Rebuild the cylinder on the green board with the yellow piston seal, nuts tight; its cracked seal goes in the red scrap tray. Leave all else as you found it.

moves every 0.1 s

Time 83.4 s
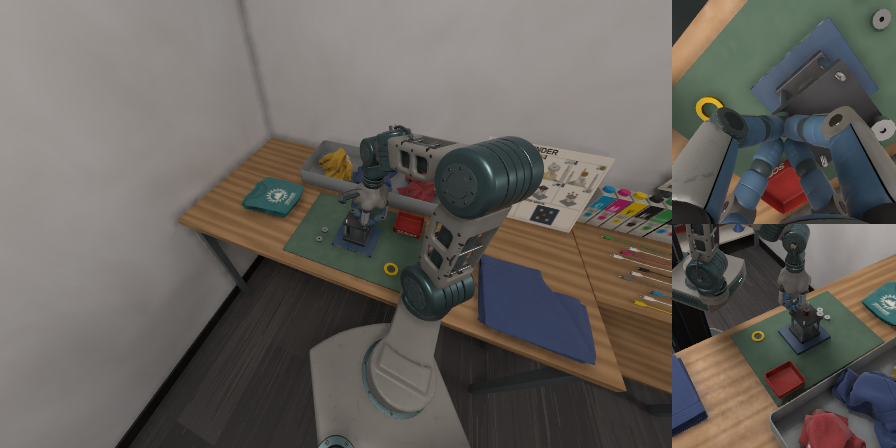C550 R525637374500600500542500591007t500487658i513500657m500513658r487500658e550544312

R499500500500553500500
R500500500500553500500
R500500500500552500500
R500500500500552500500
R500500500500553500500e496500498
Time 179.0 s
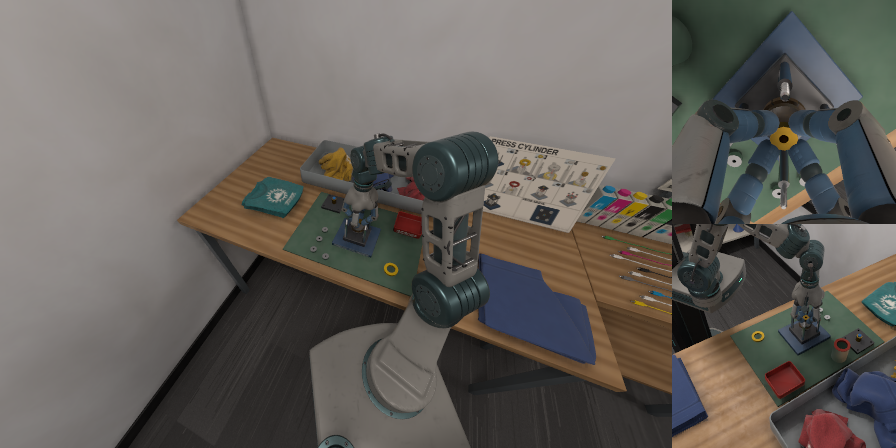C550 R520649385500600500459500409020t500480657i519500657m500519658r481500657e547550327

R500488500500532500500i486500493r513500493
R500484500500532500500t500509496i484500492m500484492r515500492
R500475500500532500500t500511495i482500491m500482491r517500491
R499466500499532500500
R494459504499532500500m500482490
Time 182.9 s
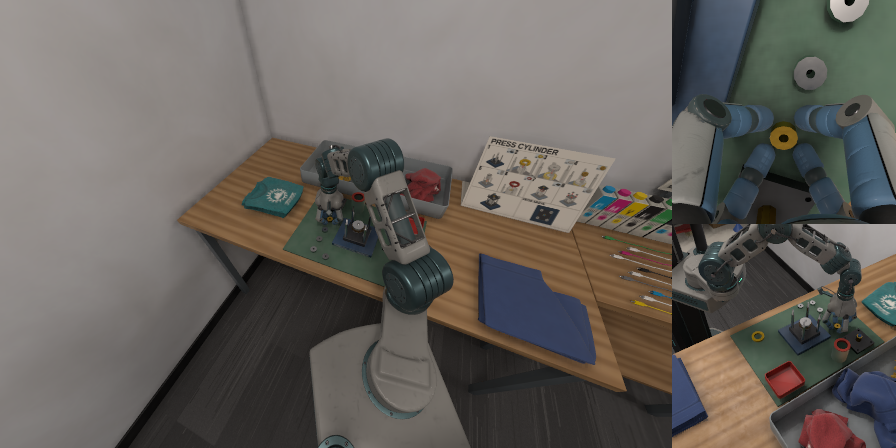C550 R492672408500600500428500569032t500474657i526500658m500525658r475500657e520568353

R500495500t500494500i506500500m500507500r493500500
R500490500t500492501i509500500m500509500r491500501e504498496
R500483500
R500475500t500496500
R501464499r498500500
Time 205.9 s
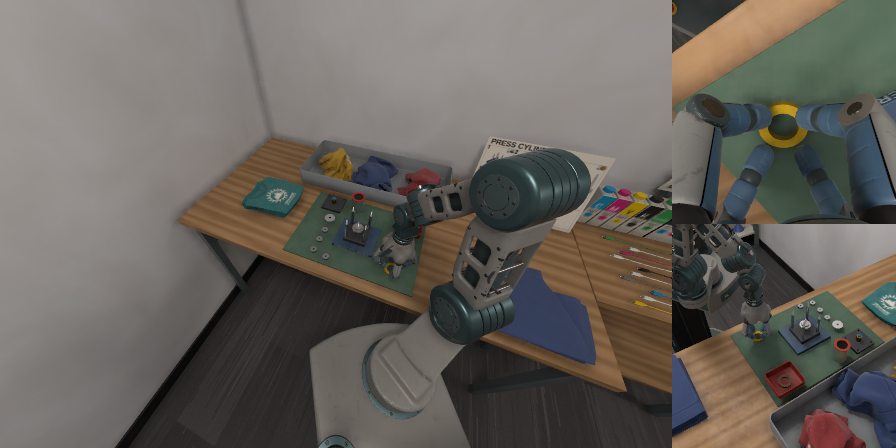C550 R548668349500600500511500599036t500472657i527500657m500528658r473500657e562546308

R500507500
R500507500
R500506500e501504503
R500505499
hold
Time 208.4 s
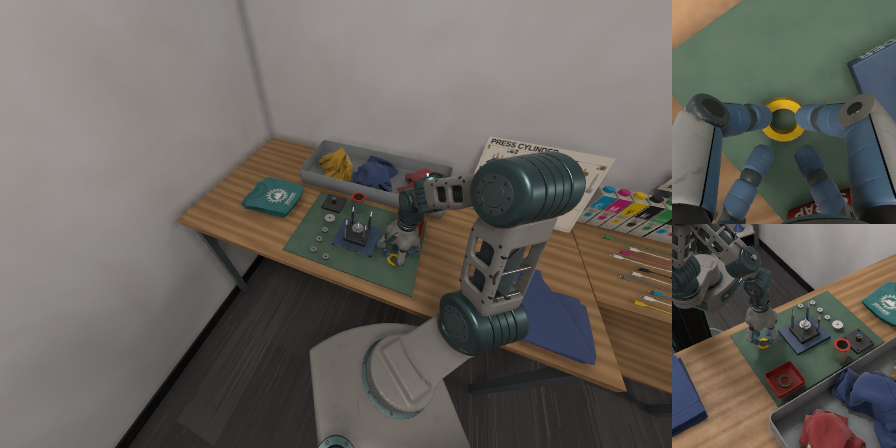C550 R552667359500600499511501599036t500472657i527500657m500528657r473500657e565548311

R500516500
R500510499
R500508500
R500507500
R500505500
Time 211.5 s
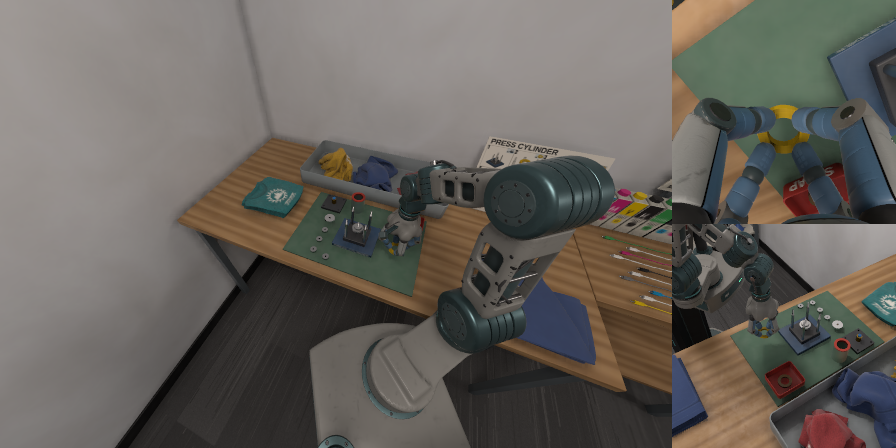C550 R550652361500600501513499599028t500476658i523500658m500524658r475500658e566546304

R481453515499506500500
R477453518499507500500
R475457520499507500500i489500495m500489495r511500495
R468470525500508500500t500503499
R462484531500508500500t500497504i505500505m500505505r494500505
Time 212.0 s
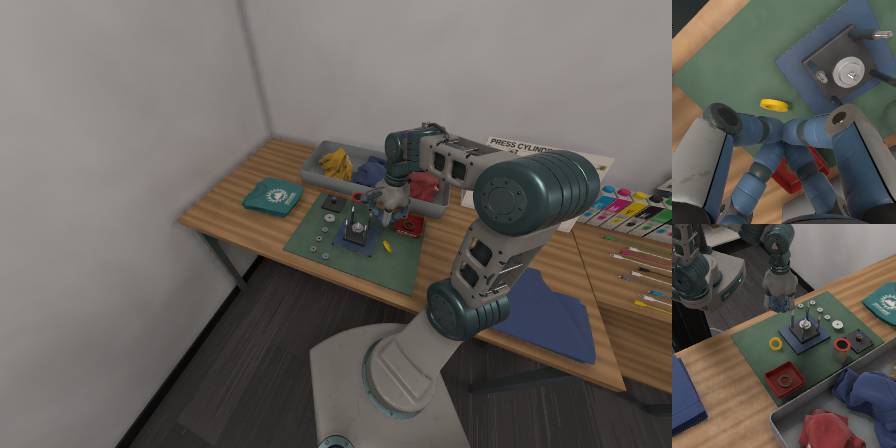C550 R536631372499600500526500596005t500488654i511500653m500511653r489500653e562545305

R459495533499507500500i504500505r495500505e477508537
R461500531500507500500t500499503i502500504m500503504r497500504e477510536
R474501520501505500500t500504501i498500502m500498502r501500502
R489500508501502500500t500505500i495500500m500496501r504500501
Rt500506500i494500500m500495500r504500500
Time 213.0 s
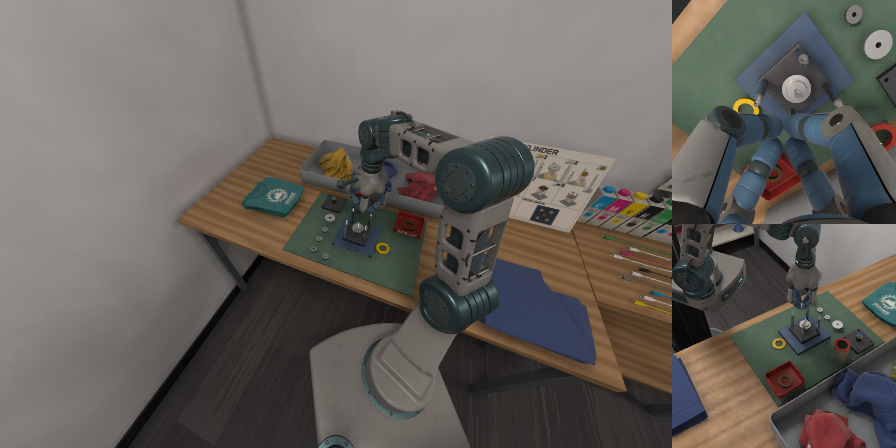C550 R524630382500600500529500596018t500481658i518500658m500518658r481500658e553548318

R513500493500484500500t500487500
R519500489500483500500
R530500484500483500500
R538502480500484500500
R534516482500484500500
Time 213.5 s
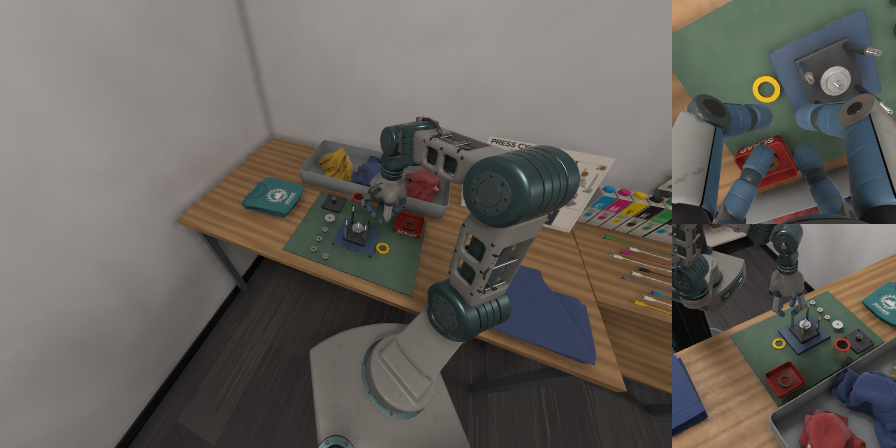C550 R538631374500600501498499600035t500473658i528500657m500527658r473500658e560546310

R525533487499484500500
R514543493499484499500
R506544497500483500500
R502537498500483500500
R501528499500485500500
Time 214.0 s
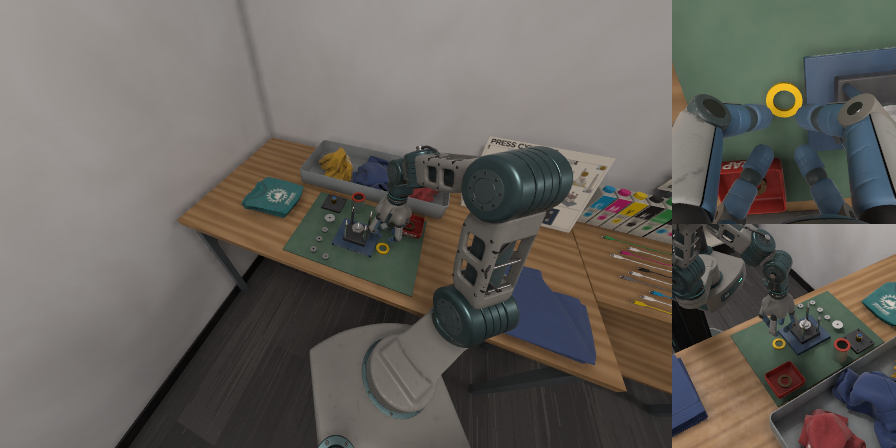C550 R544652371500600499468501595035t500473658i528500657m500527658r473500658e562548313

R500515500501490500500
R500505500
hold
hold
hold
R499511500
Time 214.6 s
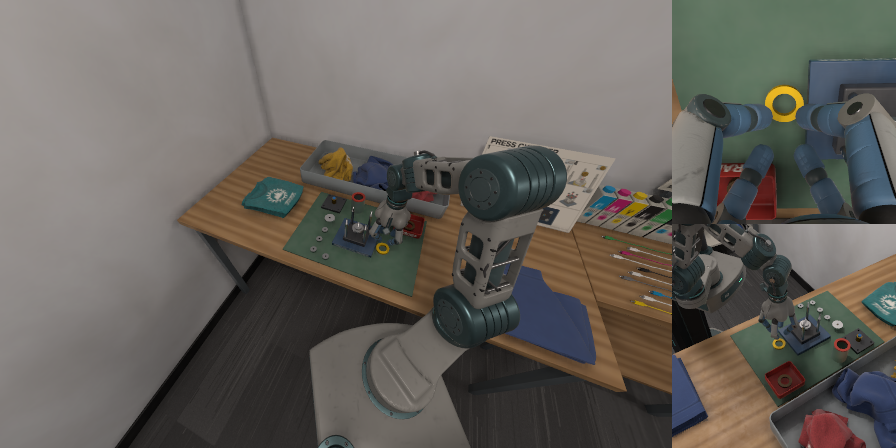C550 R544655371500600500462500593035t500473658i528500657m500527658r473500658e561548314

R499522500
R499529501
R500528501
R500522500
R500514500500500500500e499507507
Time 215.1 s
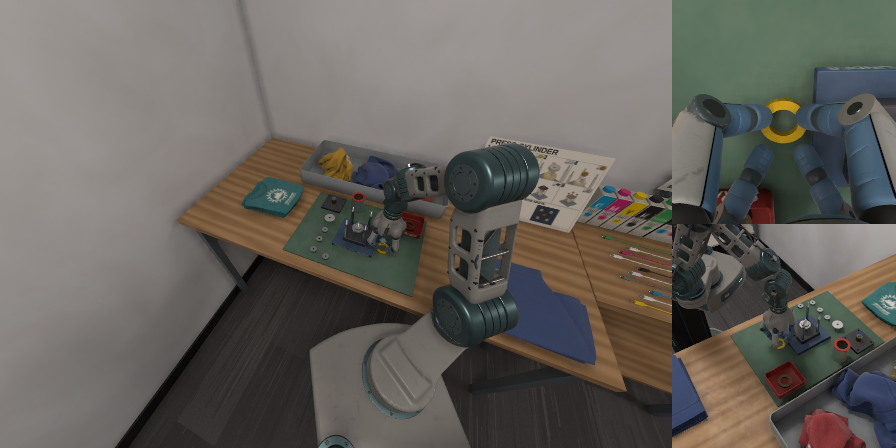C550 R544668372500600500462500593035t500473658i528500657m500527658r473500658e559552322

R500509500e500506504
R500507499
R500507500
R500506500
R500504500
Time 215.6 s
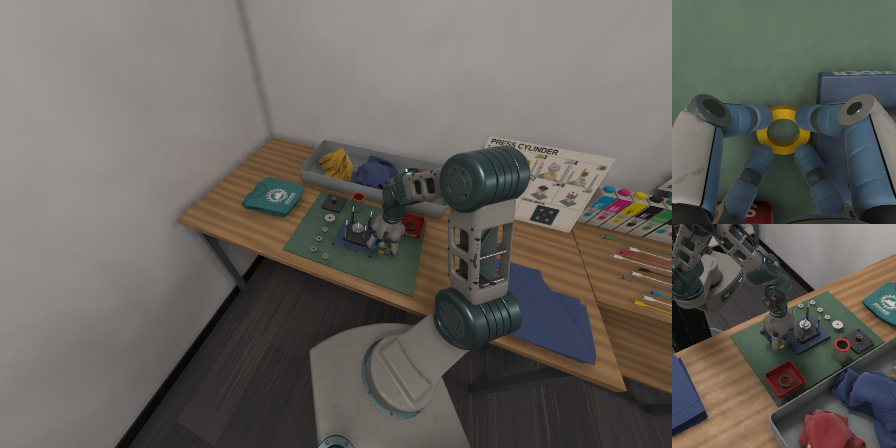C550 R544671372500600500462500593035t500473658i527500657m500527658r473500657e558554324

R500503500m500501500
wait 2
Rt500505500i496500501m500495500r505500500
hold
Rt500506500i496500500
Rt500507499i494500499m500494499r506500499
Rt500507499i493500499m500494499r506500499
Rt500502499m500499499r501500499
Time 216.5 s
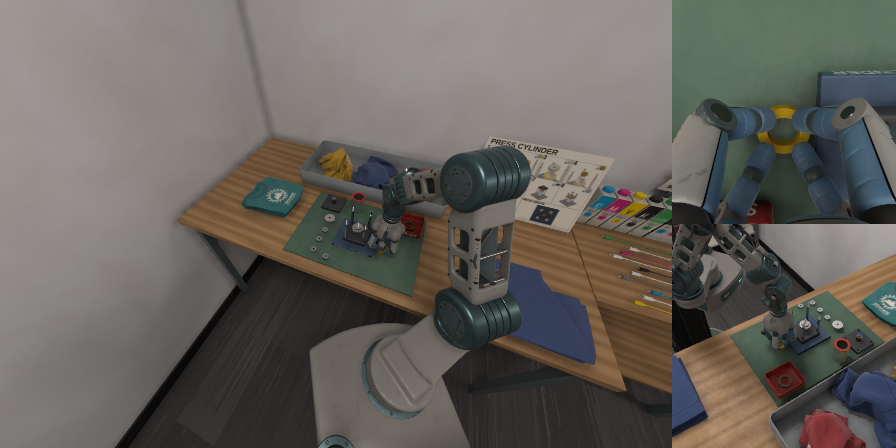C550 R543671372500600500462500593028t500477659i523500658m500524658r475500658e558554324

Rt500505498i495500498m500494498r506500498
Rt500509496i489500495m500488495r511500495
Rt500513494i484500492m500483492r517500492
Rr518500492
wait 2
R500501500
R500497500
R500494500
R500491500
R500491500
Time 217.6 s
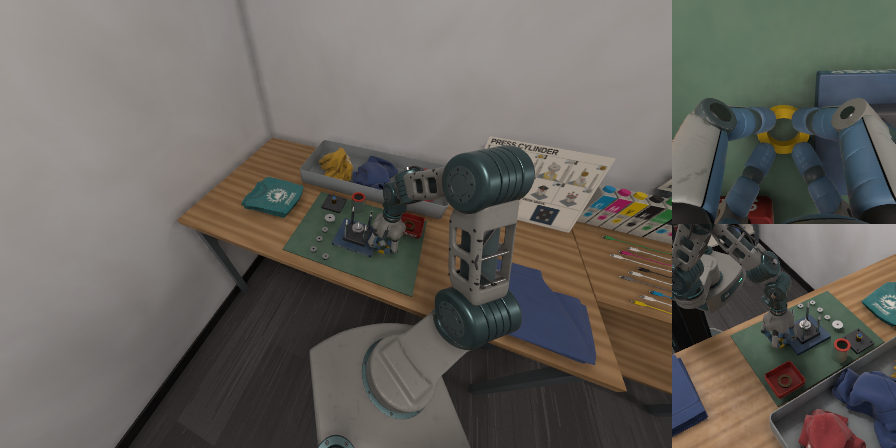C550 R544669371500600500462500593028t500477658i523500658m500524658r475500658e559553322

R500491501
R500488500
R500484500
R500474500500499500500
R500464500500497500500
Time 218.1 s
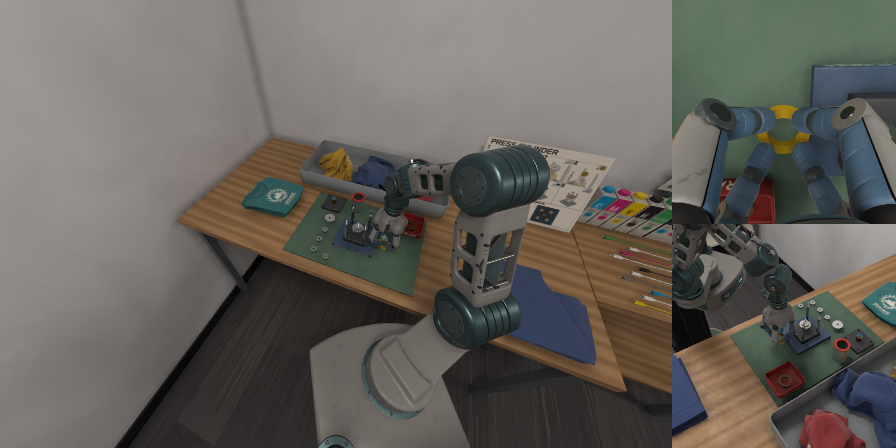C550 R544660371500600500462500592028t500477658i523500658m500524658r475500658e560550317

R499455501500490500500
R498450501499483499500
R496449502499480499500m500486493
R492452505499479500500m500494498r505500498
R478466513499479500500t500497504i505500505m500505505r495500505
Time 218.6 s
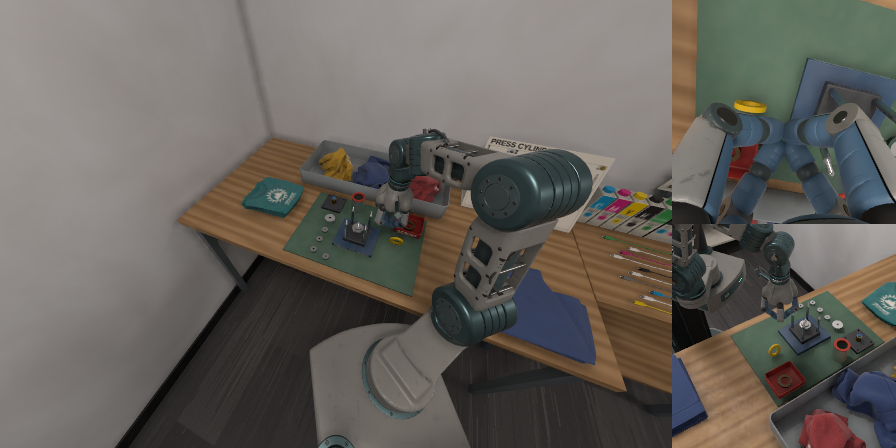C550 R542635373500600500437500578005t500488653i511500652m500511652r489500652e563546308

R464483521500479500500
R457495524500479500500t500499503i503500504m500502504r497500504
R459500523500479500500t500503501i498500502m500498502r502500502
R472501516500483500500t500504500i496500500m500496500r504500500
R488501507t500505500i495500500m500495500r505500500
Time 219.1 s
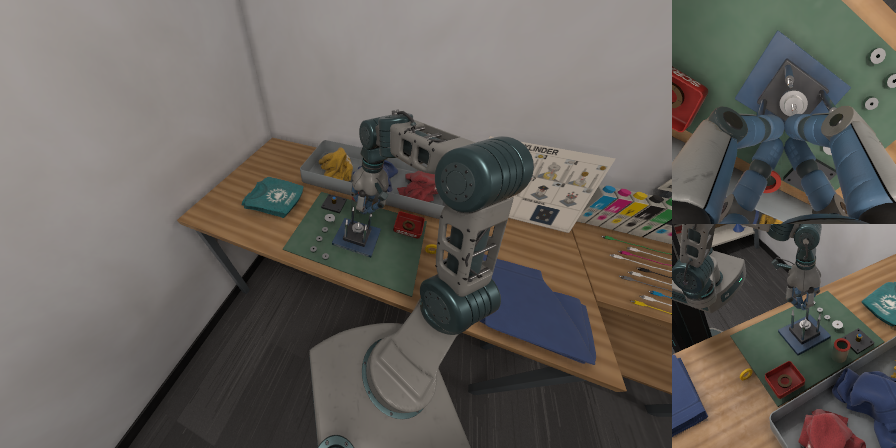C550 R523630383500600499413500550007t500488658i513500658m500513658r487500658e553548319

Rt500505500i495500500m500494500r505500500
Rt500505500i495500500r505500500
R499500500t500506499i493500499m500494499r507500499
R500500500t500506497i492500496m500492496r508500496
Rt500507497i491500496m500491496r509500496
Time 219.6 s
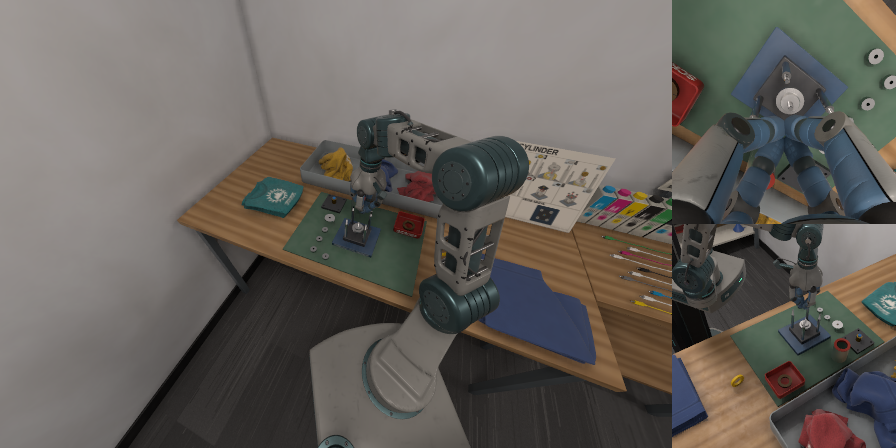C550 R523630383500600500413500549002t500490659i511500659m500511659r489500659e552548320

hold
Rt500507497i491500496m500491496r509500496
hold
Ri492500496r508500496
Rt500506497m500492496
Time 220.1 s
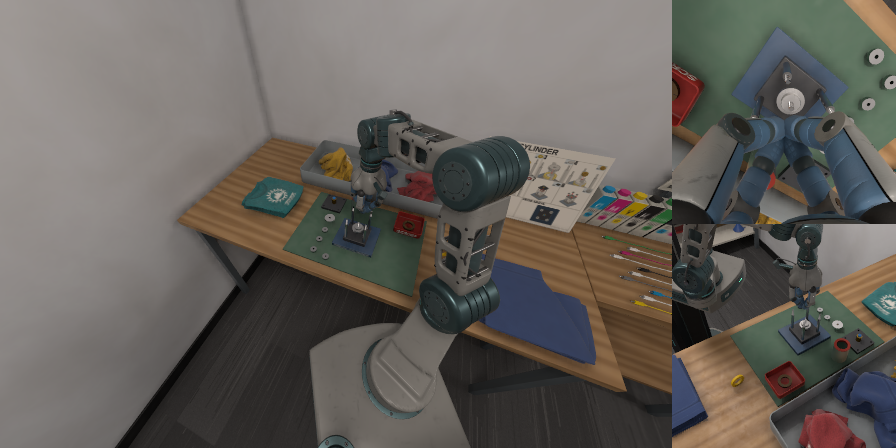C550 R523630383500600500413500549001t500490659i511500659m500510659r489500659e552548319

hold
R501500500t500505497i493500496m500493496r506500496
R505500499500499500500t500497498i501500497m500501497r498500497
R512500498500498500500t500486498i512500498m500512498r488500498
R521500496t500482499i517500499m500517499r483500499
R530500494500499500500r486500500
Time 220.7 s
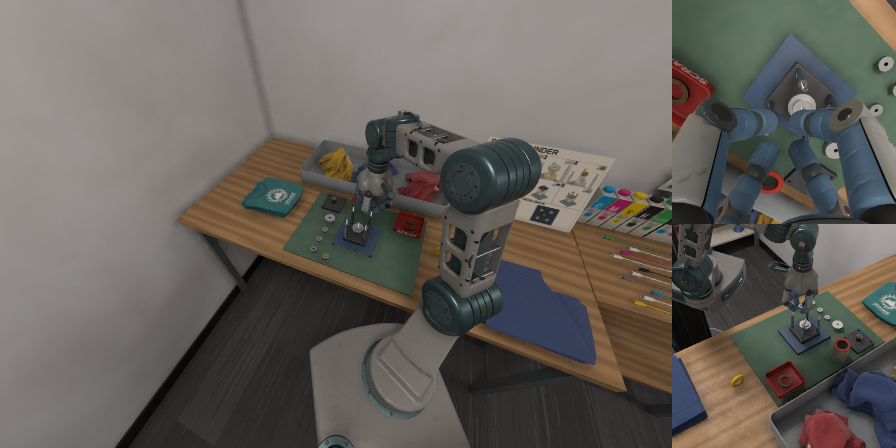C550 R529630382500600500412500547027t500476657i523500658m500522657r477500657e555548318

R541499491500498500500
R549502490500498500500t500498500i503500500
R553508489500498500500
R553515490t500501500i499500500r501500500
R551520490500498499500r501500500
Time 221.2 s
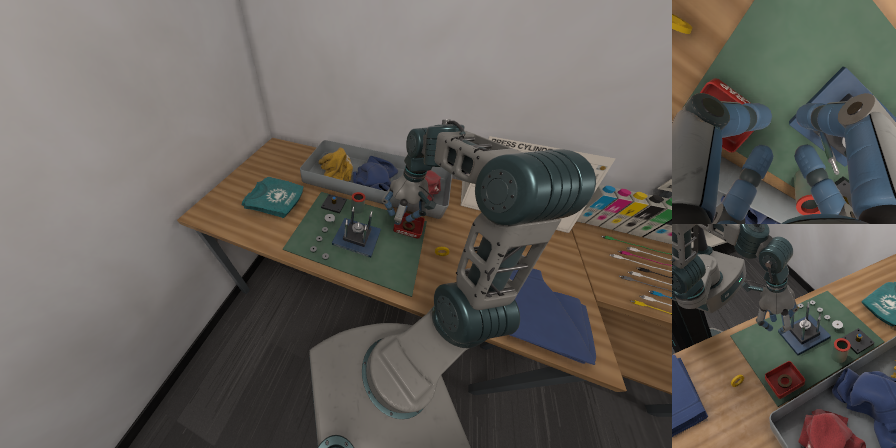C550 R556635377499600500410499544037t500472657i528500658m500528658r472500657e565546310

R550522490
R550523490500499499500
R550524490500499500500
R550524490500498500500
R549523490
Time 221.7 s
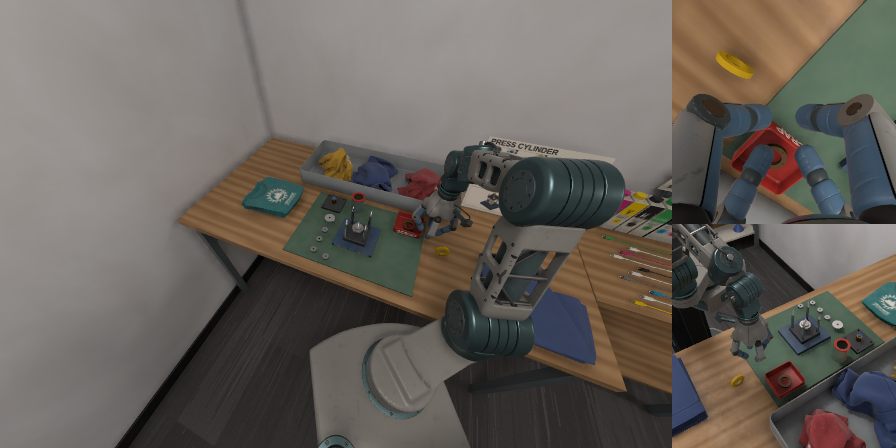C550 R583648372499600499409500541036t500473658i527500658m500528658r473500657e574548308

R547522490501498499500
R542519492e519509500
R533515493500499499500
R521511495500499500500
R510505498
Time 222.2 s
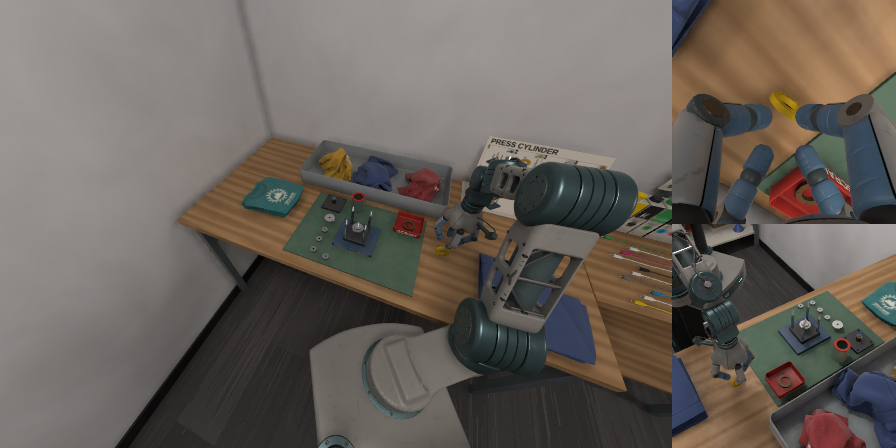C550 R600656368499600500408499539036t500473658i527500658m500528658r473500657e583552310

R502501500
hold
hold
R498509501500500499500
R497517501
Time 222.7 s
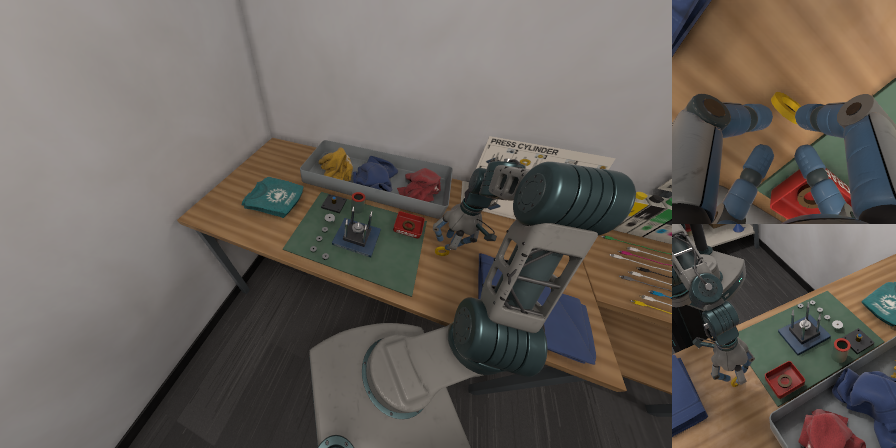C550 R600658368500600500408500539036t500473658i527500658m500528658r473500657e583552310

R497519502
R499516501
R500511500
R500507500
R501504503
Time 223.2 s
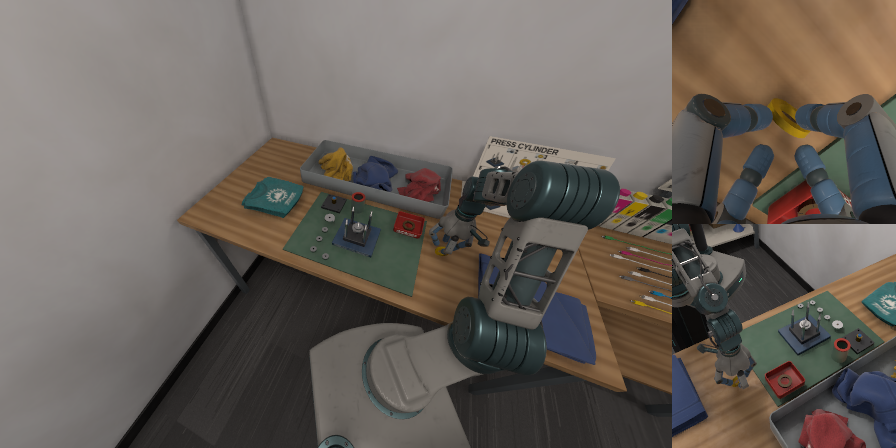C550 R599665369500600500408500539036t500473658i527500658m500528658r473500657e583555314

R502502505
R502500507
R502499507
R502500507
R502499507
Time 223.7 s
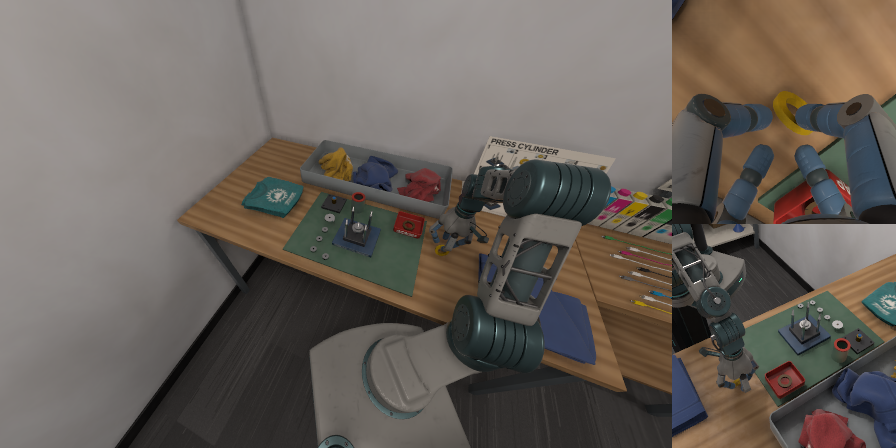C550 R600665373500600500408500539036t500473658i527500658m500528658r473500657e584556317

R501490505
R500482502
R499479501
R500482501
R500490501
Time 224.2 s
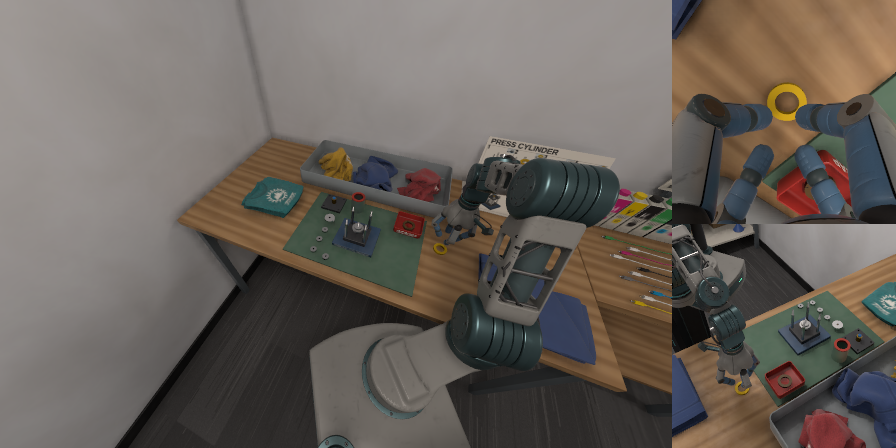C550 R601657374500600500408500539036t500473658i527500658m500528658r473500657e583554315

hold
R500500500
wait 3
R498511498
R497522496
R498528497
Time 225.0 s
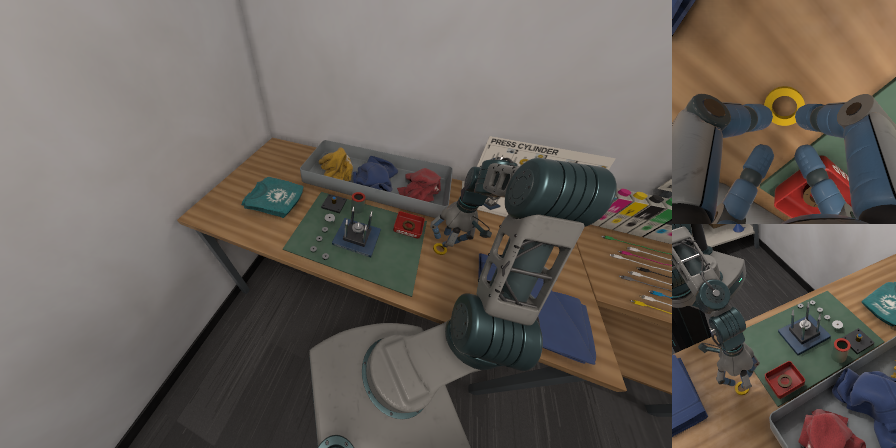C550 R600661373500600500408500539036t500473658i527500658m500528658r473500657e583555316

R500528499
R500522500
R500515500
R500510500
R500507500
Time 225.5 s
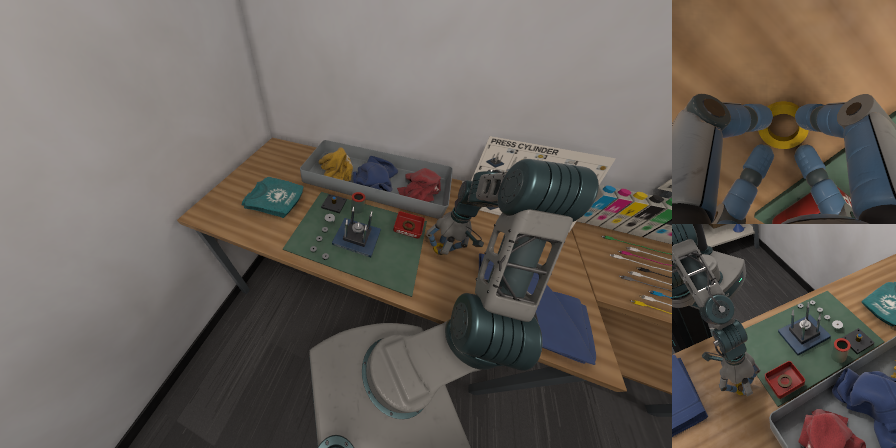C550 R600672373500600500408500539036t500473658i527500658m500528658r473500657e585558321

R500507500
R500506500
R500504500
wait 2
Rt500505500i495500500r505500500
hold
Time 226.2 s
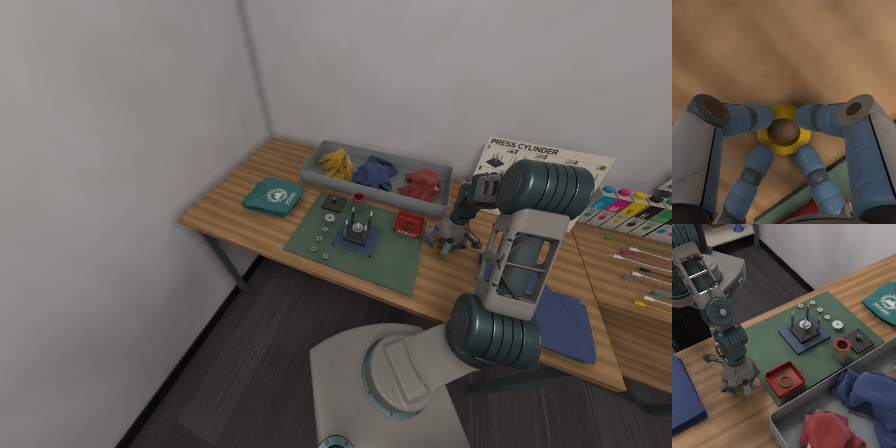C550 R600673373500600500408500539035t500473658i527500658m500528658r473500657e585559322

Rt500505500i495500500
Rt500506500i493500500r506500500
Rt500507499i493500499m500499500r507500499
Rt500507499i492500498
Rt500502499i491500498r502500499
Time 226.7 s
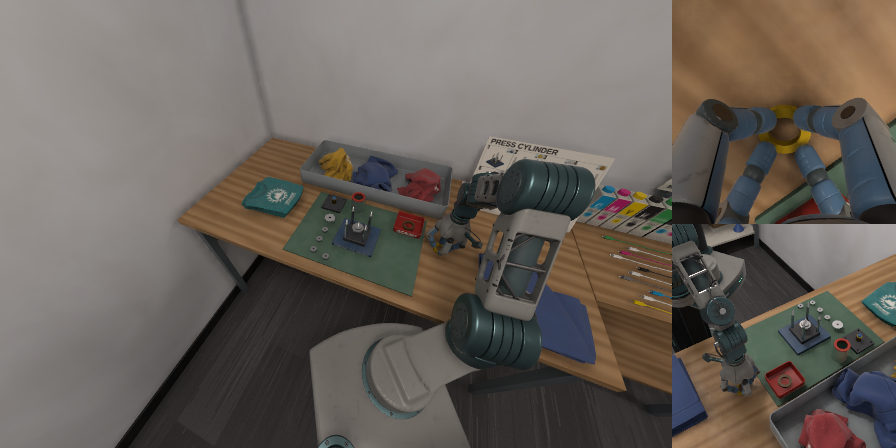C550 R600673373501600500408501539031t500478659i524500659m500528658r477500658e585559322

hold
Rt500506497i494500497m500496498r506500497
Rt500510496i488500495m500490496r513500495
Rt500513495i483500492m500485494r518500492
Rt500514494i482500491m500486494r519500491
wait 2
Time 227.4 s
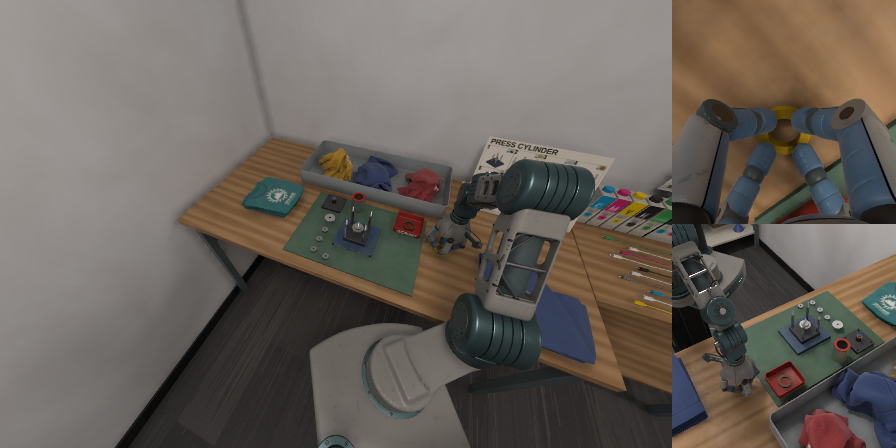C550 R600673373501600500408501539028t500478658i522500658m500525657r476500658e585559322

R499501501t500512495i484500493m500488495r517500493
R499497501t500511496i486500494m500490496r516500494
R499493500t500509496i488500494m500492496r514500494
R500490499i489500495m500492497r513500495
R500490500t500508496m500493497r512500495
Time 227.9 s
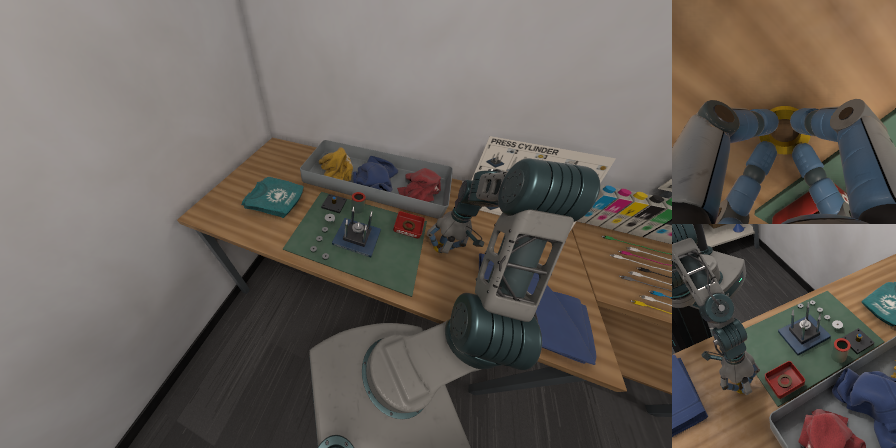C550 R600670373500600500408500539026t500480658i522500658m500525657r477500658e584558320

R500491501i490500495
Rt500507497i490500496r511500495
R500498499m500494497
hold
R500500500i491500496m500494498
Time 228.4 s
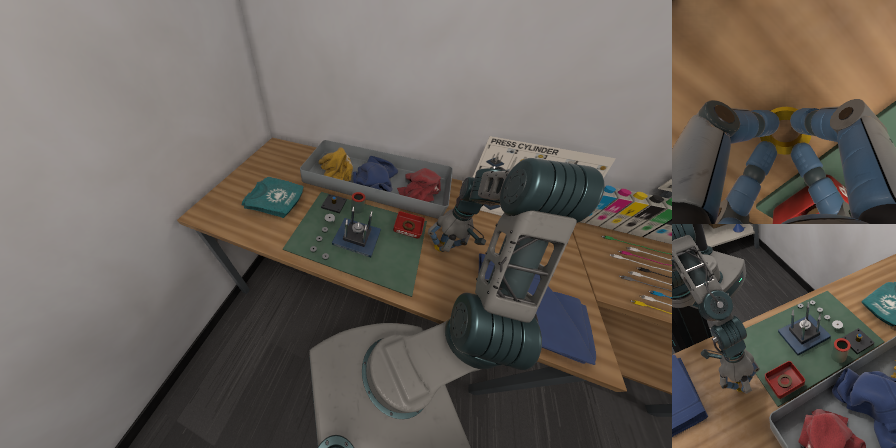C550 R600668373500600500408500539021t500481657i522500658m500521655r477500658e584557319

hold
R494499498
R484498494
R475497492
R472497491
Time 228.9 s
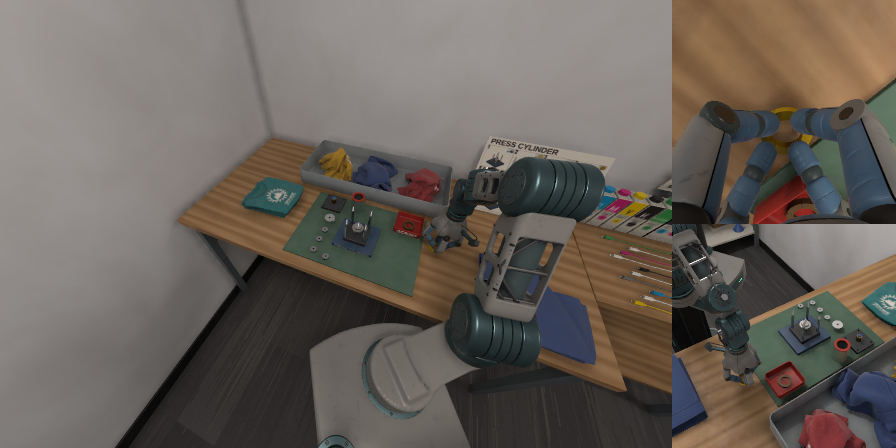C550 R592667370501600500408500539018t500481657i522500658m500519655r477500658e581555317

R471497493e489495491
R470498495
R470499497
R469500501
R469500503
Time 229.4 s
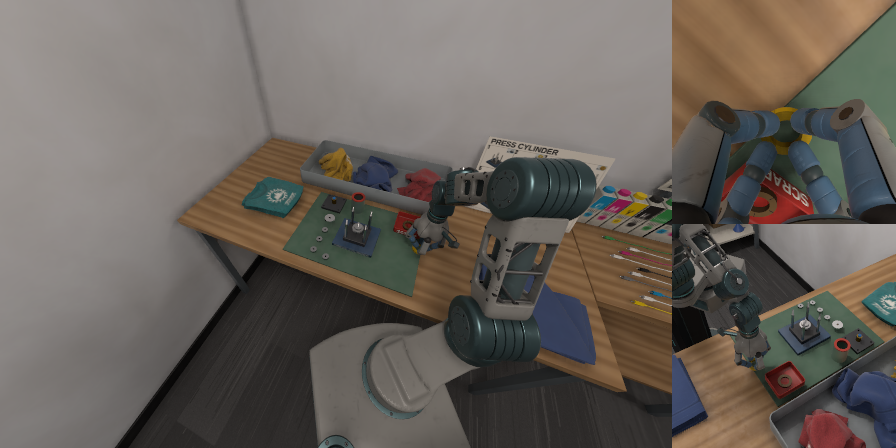C550 R576667369501600500408501539018t500481657i522500658m500519655r477500658e574552315

R470500502
R470500503
R470500503
R470500503
R470500503
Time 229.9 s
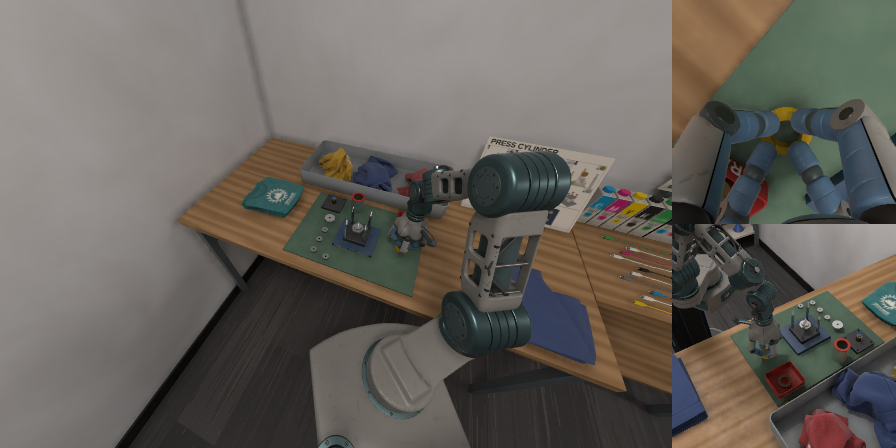C550 R560667370501600500408501539018t500481657i522500658m500519655r477500658e567552318

R471500503500500501500
R473500502
R481500502
R491500501
hold
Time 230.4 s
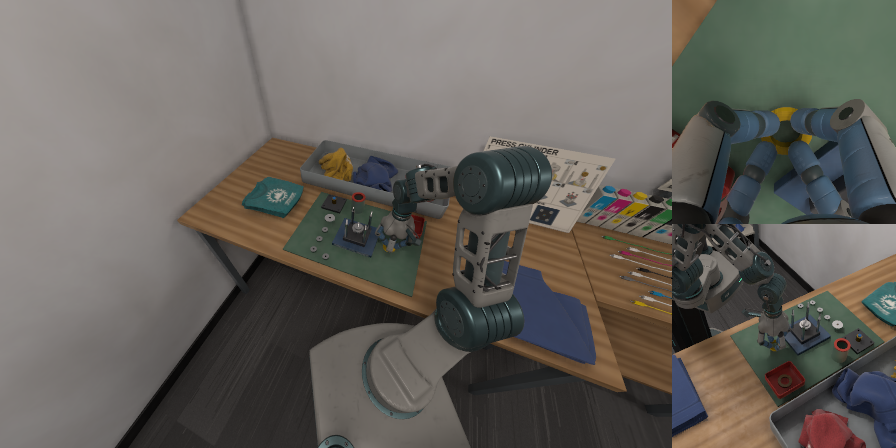C550 R550667371500600500408500539018t500481657i522500658m500519655r477500658e562552320

hold
hold
hold
R492498489500508500500
R481497478500516500500
R471496470500519500500
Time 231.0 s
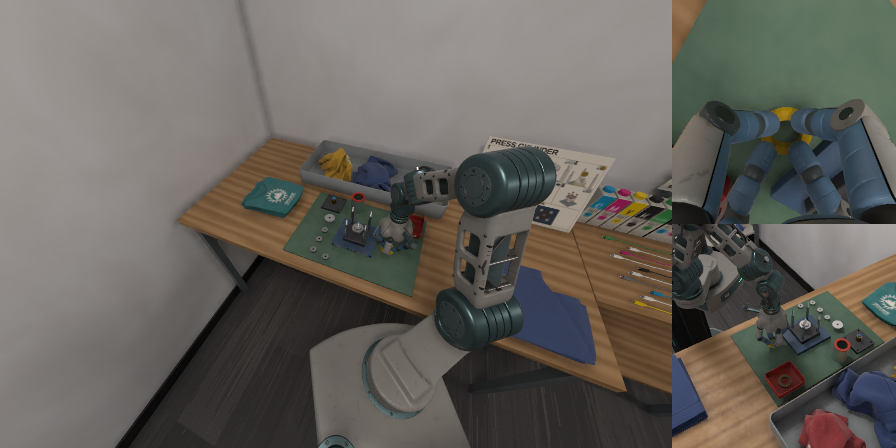C550 R547666366500600500413500549018t500481657i522500658m500519655r477500658e561550317

R466497468500519500500
R461498470499519500500
R456499477499519500500
R452500488499519500500e481502503
R450500499500519500500
